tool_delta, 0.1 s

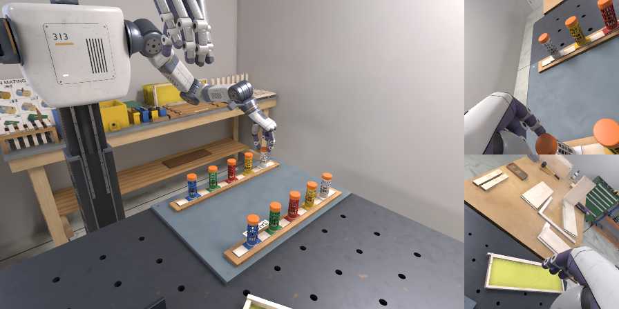R -76 41 467, 0 100 0, 65 0 -76, 96, tips 15 -12 123, 21 106 124, 4 106 125, -13 107 122, -28 104 102. L 120 414 936, 2 100 -2, -87 3 49, 13, tips 15 -29 124, 14 -69 125, 7 -45 62, -10 -43 55, -22 -42 51. Base. Camera 1378, 0 43 90, 100 -1 0

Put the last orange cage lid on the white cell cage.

R500500500t500500500 L500500500500500500512t500512500i500490500m500501503r500501502l500500500 B500500500
